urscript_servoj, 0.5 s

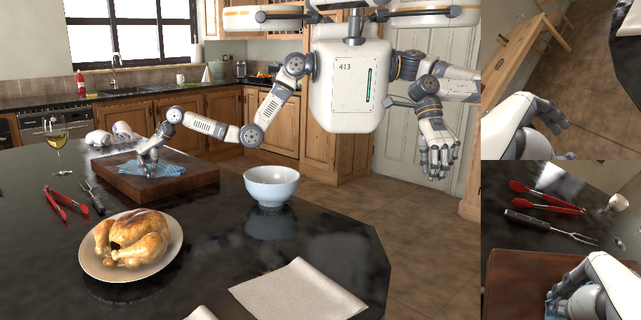R joints 13 28 82 82 -7 -76 -5, 164 -674 66, 1 3 -100, 14 -99 -3, 0, tips 15 40 126, 25 50 126, 6 52 126, -10 40 66, -22 39 59. L joints 70 51 -77 128 43 -92 79, 422 143 171, -3 4 -100, -99 -12 2, 30, tips 15 -24 124, 24 -70 125, 6 -70 125, -10 -40 66, -21 -39 60. Torso joints 718. Camera 1382 -249 511, -95 -9 -31, -9 100 -2
servoj([0.2338, 0.4951, 1.4331, 1.4267, -0.1202, -1.3251, -0.0790]) # right
rq_move(255) # right
set_thumb([0.015, 0.040, 0.126]) # right
set_index([0.025, 0.050, 0.126]) # right
set_middle([0.006, 0.052, 0.126]) # right
set_ring([-0.010, 0.040, 0.066]) # right
set_little([-0.022, 0.039, 0.059]) # right
servoj([1.2260, 0.8852, -1.3523, 2.2304, 0.7430, -1.5995, 1.3786]) # left
rq_move(174) # left
set_thumb([0.015, -0.024, 0.124]) # left
set_index([0.024, -0.070, 0.125]) # left
set_middle([0.006, -0.070, 0.125]) # left
set_ring([-0.010, -0.040, 0.066]) # left
set_little([-0.021, -0.039, 0.060]) # left
set_torso([0.718])

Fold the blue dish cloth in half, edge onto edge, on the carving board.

servoj([0.2315, 0.4893, 1.4362, 1.4134, -0.1189, -1.3163, -0.0800]) # right
set_thumb([0.017, 0.068, 0.115]) # right
set_index([0.020, 0.037, 0.120]) # right
set_middle([0.005, 0.037, 0.119]) # right
set_ring([-0.010, 0.040, 0.061]) # right
set_little([-0.020, 0.039, 0.055]) # right
servoj([1.2283, 0.8792, -1.3523, 2.2291, 0.7439, -1.6051, 1.3800]) # left
set_little([-0.021, -0.039, 0.059]) # left
